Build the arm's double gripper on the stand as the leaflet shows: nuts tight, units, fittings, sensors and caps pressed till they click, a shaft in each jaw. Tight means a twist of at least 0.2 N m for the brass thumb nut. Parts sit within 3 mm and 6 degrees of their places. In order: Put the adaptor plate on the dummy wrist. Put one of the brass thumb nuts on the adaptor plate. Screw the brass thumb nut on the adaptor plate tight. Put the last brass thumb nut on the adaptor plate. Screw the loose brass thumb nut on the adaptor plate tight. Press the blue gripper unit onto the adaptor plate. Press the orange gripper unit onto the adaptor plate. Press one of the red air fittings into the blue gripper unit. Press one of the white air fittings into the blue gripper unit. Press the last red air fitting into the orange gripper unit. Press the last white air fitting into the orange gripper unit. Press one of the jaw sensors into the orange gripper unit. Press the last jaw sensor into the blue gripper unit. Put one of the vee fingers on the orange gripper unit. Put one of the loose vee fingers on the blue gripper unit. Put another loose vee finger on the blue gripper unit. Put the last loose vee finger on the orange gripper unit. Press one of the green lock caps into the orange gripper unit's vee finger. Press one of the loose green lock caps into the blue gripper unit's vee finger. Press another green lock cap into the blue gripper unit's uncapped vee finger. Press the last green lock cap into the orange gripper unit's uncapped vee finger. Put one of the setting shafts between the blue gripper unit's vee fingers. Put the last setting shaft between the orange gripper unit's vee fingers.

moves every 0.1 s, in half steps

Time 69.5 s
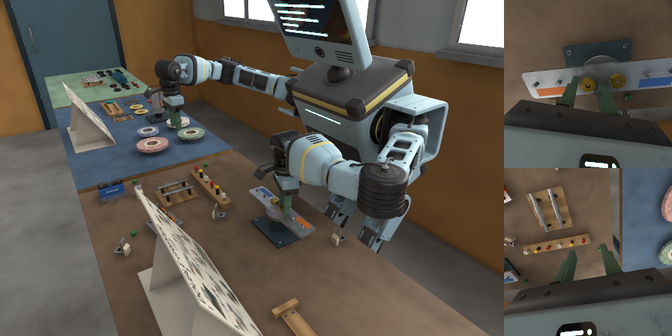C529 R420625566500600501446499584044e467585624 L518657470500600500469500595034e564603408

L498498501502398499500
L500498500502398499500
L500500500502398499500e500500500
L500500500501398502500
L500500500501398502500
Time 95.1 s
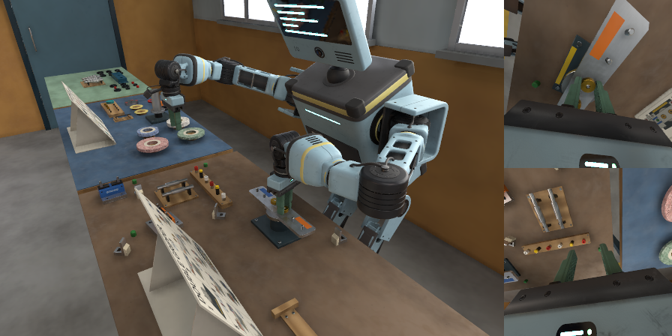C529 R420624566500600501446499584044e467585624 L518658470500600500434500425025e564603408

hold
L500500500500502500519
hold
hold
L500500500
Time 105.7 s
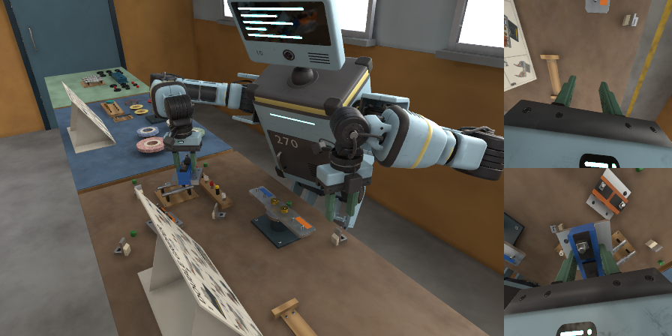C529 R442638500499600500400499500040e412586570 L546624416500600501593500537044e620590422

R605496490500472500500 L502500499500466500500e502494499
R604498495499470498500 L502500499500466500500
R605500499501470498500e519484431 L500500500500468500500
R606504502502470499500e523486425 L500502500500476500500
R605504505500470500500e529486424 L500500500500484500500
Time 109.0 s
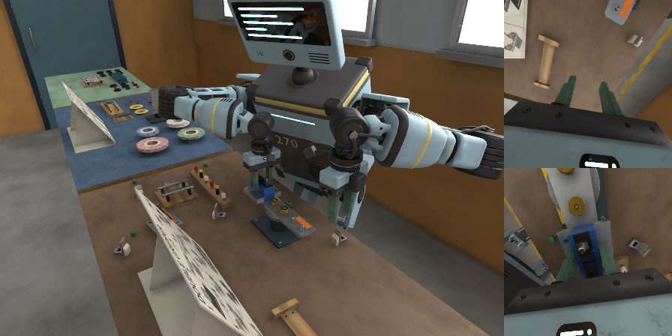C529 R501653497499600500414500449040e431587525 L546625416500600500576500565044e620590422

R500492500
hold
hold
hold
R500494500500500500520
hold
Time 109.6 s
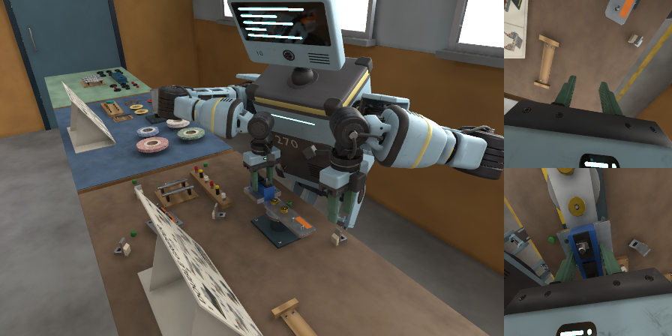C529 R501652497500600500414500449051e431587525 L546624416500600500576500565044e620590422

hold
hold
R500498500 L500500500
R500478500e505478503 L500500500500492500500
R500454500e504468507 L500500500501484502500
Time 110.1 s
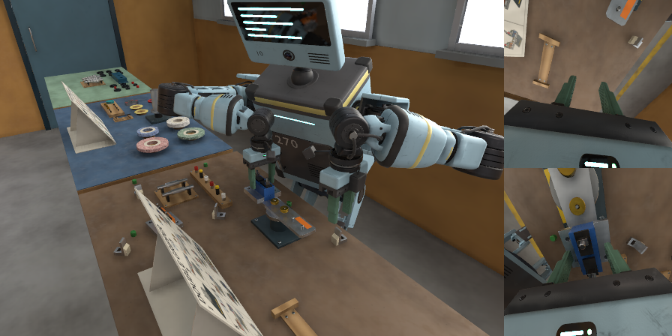C529 R501649496499600500414499449060e431585525 L546625416500600500573500568044e620590422

R498438501e501464512 L500500500501476502500
R492434500500498500500 L500500500500470500500e502494499
R467444494500496500500 L500498500500466500500
R439458488 L500500500500466500500
R415476486500496500500 L500504500500466500500
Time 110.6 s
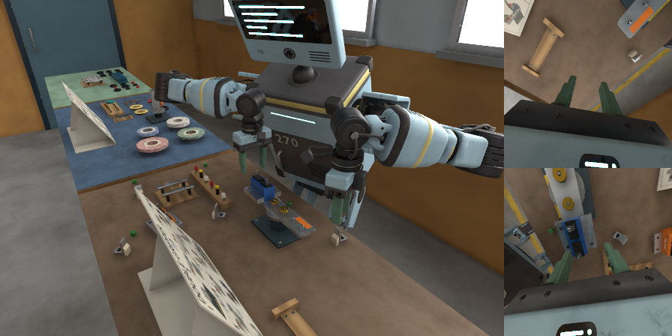C529 R492634495500600500415499447060e427577533 L546625416500600501550500587044e620589422

R400486481501494502500 L498498501500466500500
R395498481501494502500 L498498501500466500500
R395504481500494500500 L500500500500466500500
R396510482500494500500e482514532 L500500500500464500500e503492503
R396514482e479524545 L500500500500466500500e501492502
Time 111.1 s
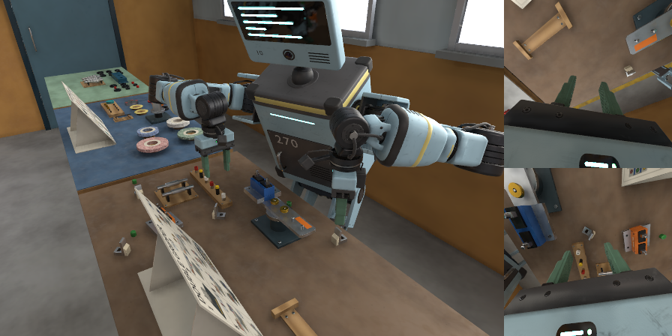C529 R463635489499600500418500442060e417583549 L546625416500600500518500598044e620588422

R398516482498496501500e480530541 L502498499500470500500
R397520480498494501500e486522533 L500498500501474502500
R400528481500494500500 L500502500500480500500
R402530481501494502500 L500500500500488500500
R402540483501496502500 L500502500500494500500
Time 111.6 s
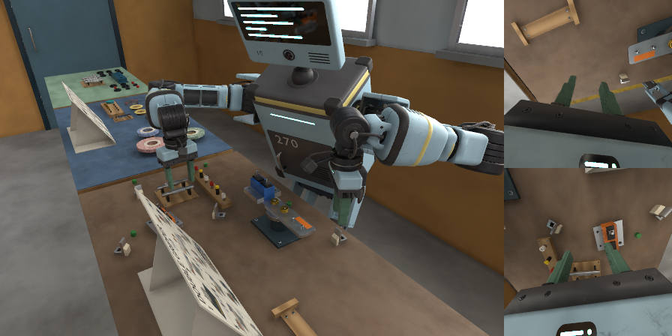C529 R435642484499600500421500438060e413590557 L546625416499600500500500600044e621587422

R408544481498496501500
R424552485498494501500
R443556488
R469550492
R491536496500498500500
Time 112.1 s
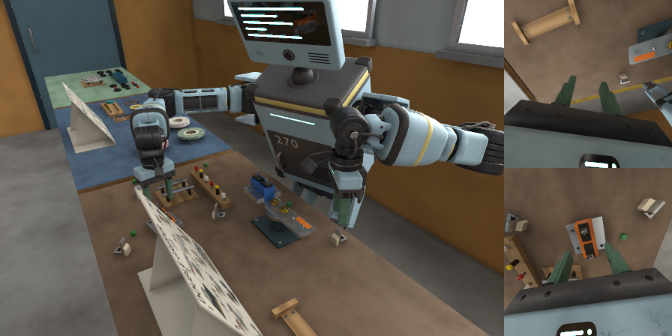C529 R419655481500600500423500436060e412597558 L546625416499600500499500600044e621587422

R500518500
hold
hold
hold
hold
R501522502500502500500
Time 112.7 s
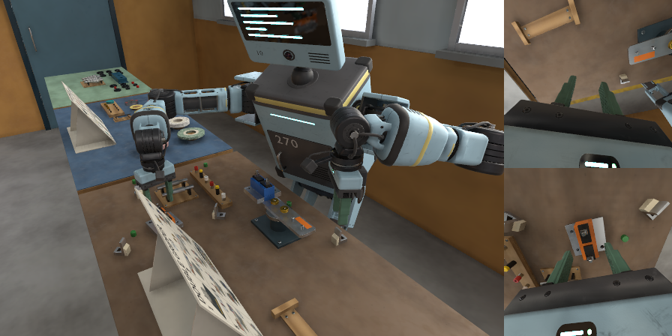C529 R419657481500600500424499435060e412598558 L546625416499600500499500600044e621587422

R499544504
R499562504500502500500e500520500
R498564501
R500552500
R502536499
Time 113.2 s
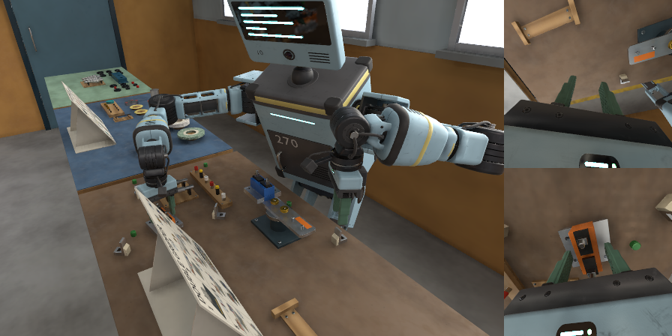C529 R419671482499600500423500437060e412604558 L546625416499600500499500600044e621587422

R502518499
hold
hold
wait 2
R500500500500500500460
R500500500500500500460
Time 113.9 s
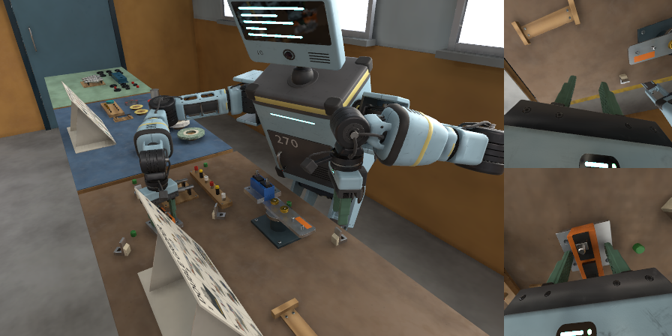C529 R419673482499600500423499436057e413605557 L546625416499600500499500600044e621587422

R500500500500500500460
R500500500500500500460
R500500500500500500490
R500500500500500500490
R500490500500500500490
R502474499
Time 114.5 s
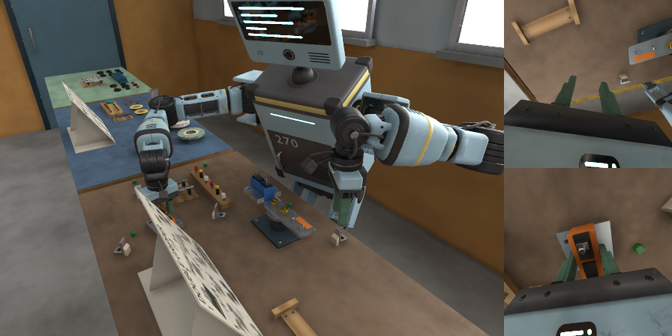C529 R419673482499600500423499436040e413605557 L546625416499600500499500600044e621587422

R515454494500502500500
R541440489
R564438483500504500500
R577442477500504500500
R583450476500504500500
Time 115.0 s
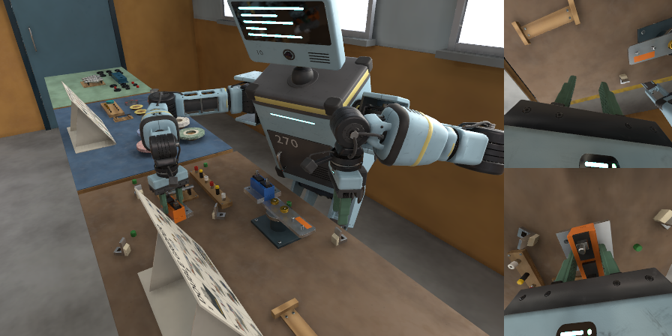C529 R432659479499600500421499439040e414599553 L546624416499600500499500600044e621587422

R586452475500504500500e517470454
R589454476500506500500
R589456476
R588458474500504500500
R588462474500504500500
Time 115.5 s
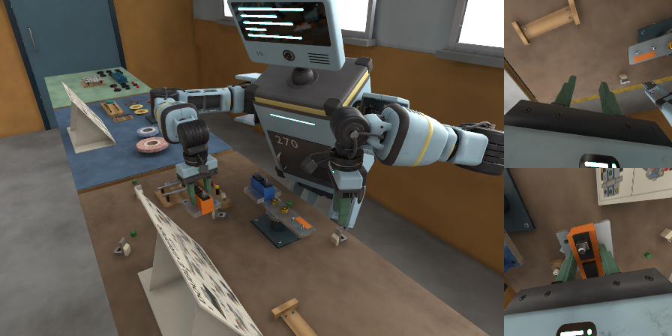C529 R456647472499600500418499442040e420592539 L546624416499600500499500600044e621588422

R584462475500504500500
R577466479500504500500
R562474483500504500500
R541482489
R521490494
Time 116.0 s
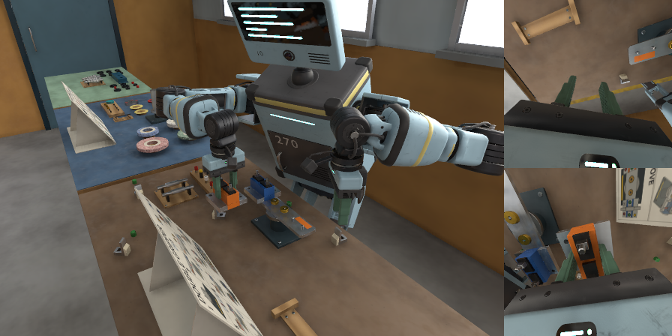C529 R474640467499600500417499445040e428588528 L546625416499600500499500600044e621588422

R507494496
hold
R500498500
hold
B499501499
B498504497
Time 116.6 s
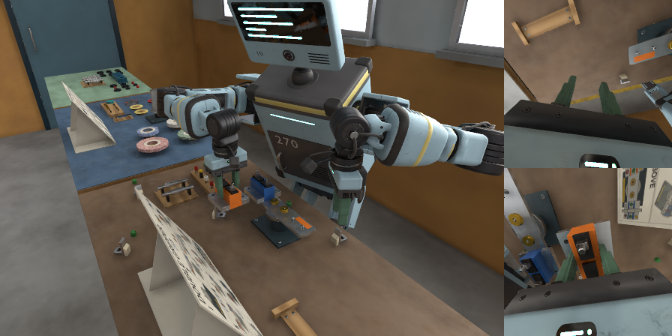C529 R475640466499600500416499445040e429588527 L546625416499600500499500600044e621588422

B497508495
B496512493
B494516490
B492520487
B491524485
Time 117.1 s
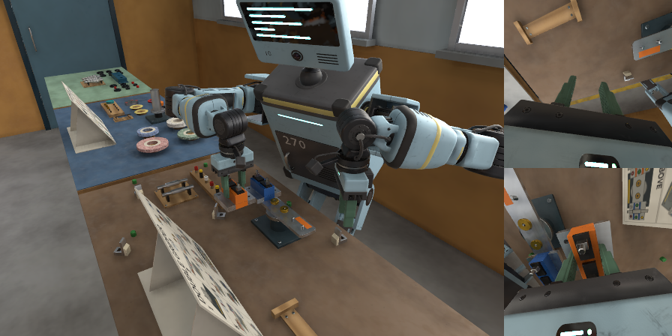C529 R481640467499600500414499448040e436588529 L549625414500600500503500600044e624588418

B490527483
B489529482
B488532480
B487534478
B487536477
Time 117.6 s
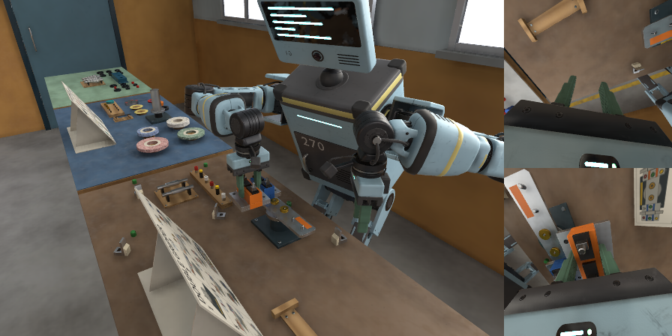C529 R492639466499600500411499455040e451588531 L556625408499600500511500599044e631588407

B486537477
B486538476
B486538476
B486538476
B486537477
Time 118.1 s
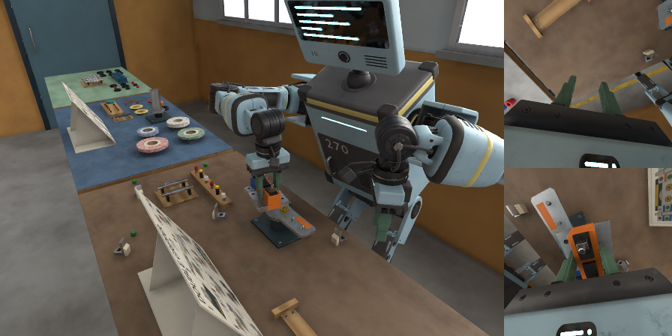C529 R506639464499600500407499463040e471588533 L565625400499600500520500598044e638588392

B487536477
B487535478
B488533479
B489530481
B490527483
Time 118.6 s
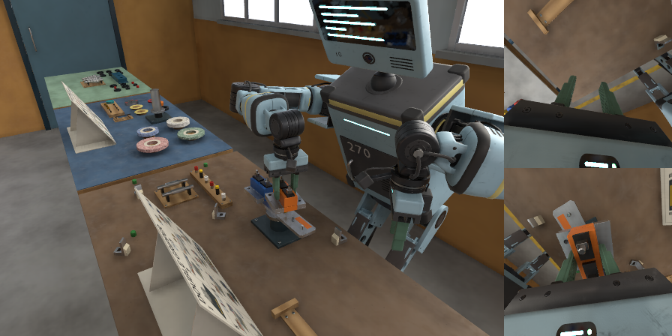C529 R517639461499600500404499471040e488588533 L571625393499600500527500596044e644588379

B491524485
B492520487
B493517489
B495513491
B497509494
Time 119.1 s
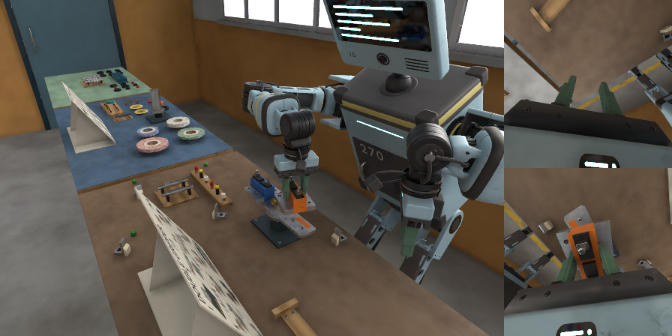C529 R523639460499600500403499475040e498588532 L574625389499600500532500595044e646588371

B498505497
hold
hold
R498502501500492500500
R498506499500482500500
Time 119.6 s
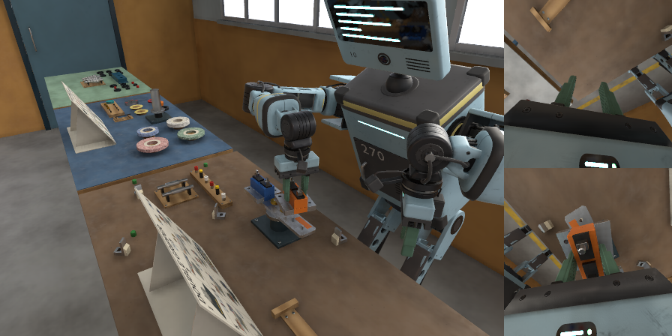C529 R523640460499600500404499471040e500588532 L574625389499600500532500595044e647588371

R499512498500474500500
R499516498500468500500
R500514500500470500500
R500510500500478500500
R500516500500488500500
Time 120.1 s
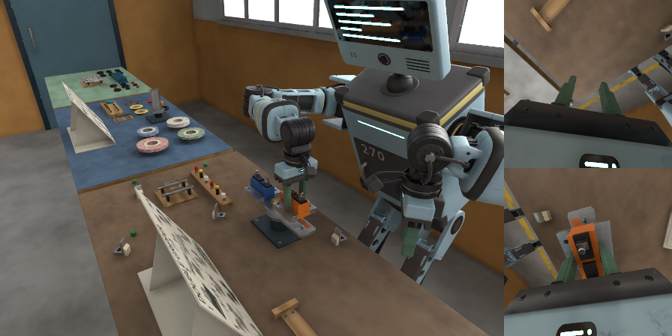C529 R523644459499600500414499449040e499591532 L574625389499600500532500595044e647588370

R500520500
R500512500
R500502500
hold
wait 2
R509496487
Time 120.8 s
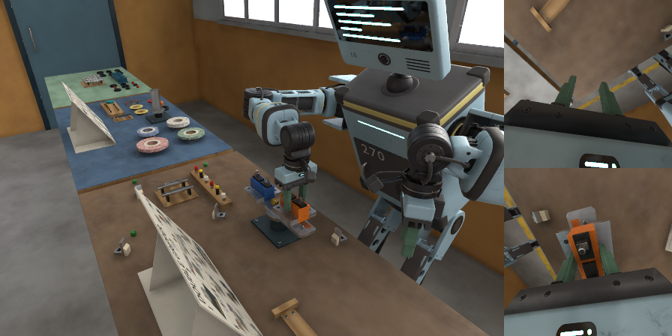C529 R523647459499600500414499448040e499593532 L574625389499600500532500595044e647588370

R515498477
R517502477
R512508482500502500500
R506510490
R503512497
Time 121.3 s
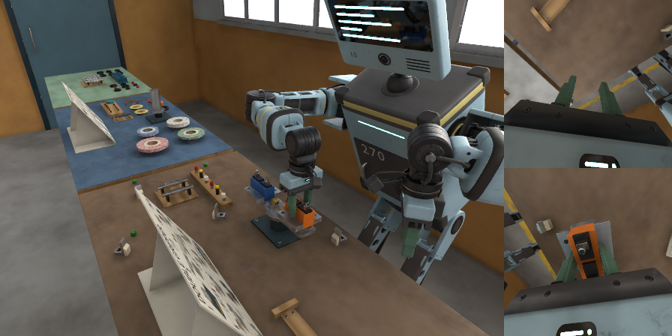C529 R526649454499600500414499449040e501594526 L574625389499600500532500595044e647588370

R502512499
R500512500
R500514500
R500516500
R500514500
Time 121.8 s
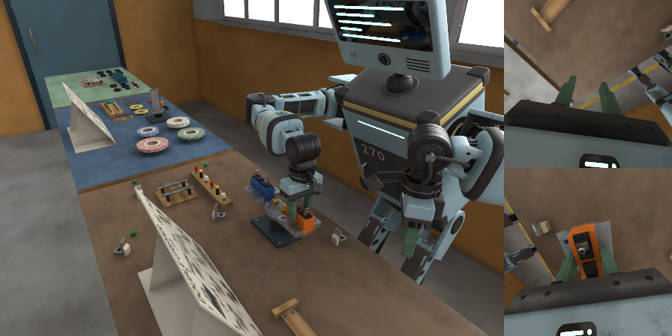C529 R527653454499600500414499449040e501596526 L574625389499600500532500595044e647588370

R500514500
R500514500
hold
hold
hold
R500502500
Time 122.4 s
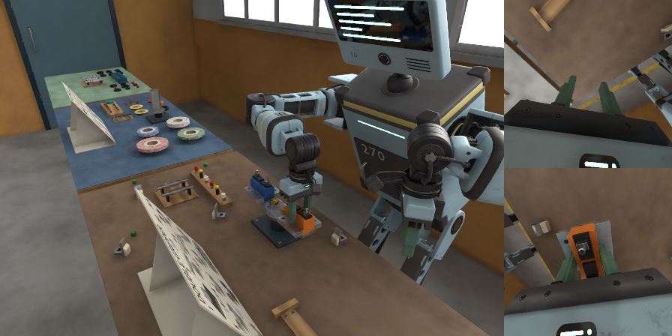C529 R526653454499600500414499449040e501596526 L574625389499600500532500595044e647588370

R502494499
R502492499
hold
hold
hold
R502494499500500500516
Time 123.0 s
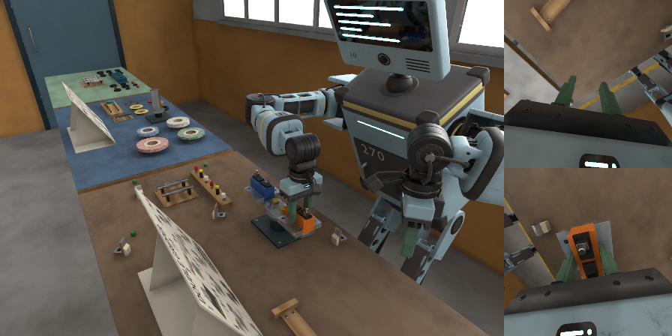C529 R526653454499600500414499449040e501596526 L574624389499600500532500595044e647588370

hold
R501496502
hold
R498498501
R498478501
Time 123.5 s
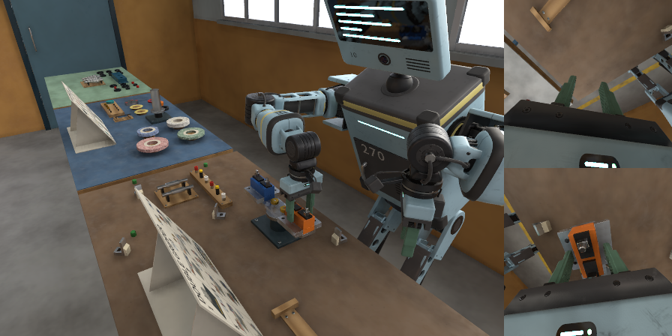C529 R527652454499600500414499449056e501596526 L574625389499600500532500595044e647588370

R499456502
R494440508501498502500
R485438521500494500500
R464446543500492500500e487466551
R445458565500490500500e480476574
